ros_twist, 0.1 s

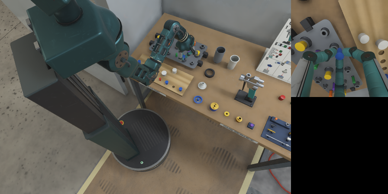R 479 111 84, -1 0 -100, -87 49 1, 14, tips 0 -15 152, 14 8 152, -13 7 152. Base. Camera 44 -425 981, 11 43 -90, 86 -49 -13

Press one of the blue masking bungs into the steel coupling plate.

twist: {linear: {x: 0.043, y: 0.031, z: -0.001}, angular: {x: 0.00, y: 0.00, z: 0.00}}
gripper: {position: 0.000}
thumb: {thumb_x: 0.000, thumb_y: 0.000, thumb_z: 0.000}
index: {index_x: 0.000, index_y: 0.000, index_z: 0.000}
middle: {middle_x: 0.000, middle_y: 0.000, middle_z: 0.000}
cmd_vel: {linear: {x: 0.000, y: 0.000}, angular: {z: 0.00}}
